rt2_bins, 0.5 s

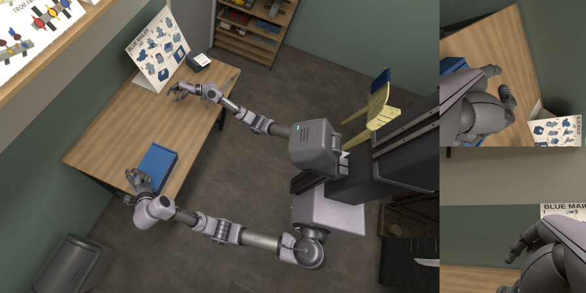R 760 -389 937, 64 53 -55, 75 -29 60, 17, tips 15 24 124, 22 69 125, 5 44 74, -11 40 66, -27 37 60. L 719 56 1070, 14 -98 13, -65 1 76, 0, tips 31 -83 87, 30 -143 97, 5 -40 64, -11 -38 59, -27 -36 54. Base. Camera 421 304 1940, 1 -43 -90, -97 -24 10

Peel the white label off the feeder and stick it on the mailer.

0 133 114 125 156 128 101 211 128 128 128 128 128 128 128 128 128 128 128 128 128 128 128 128 128 128 128 128 128 255 128 128 128 128 128 128 128 128 128 128 128 128 128 128 128 128 128 128
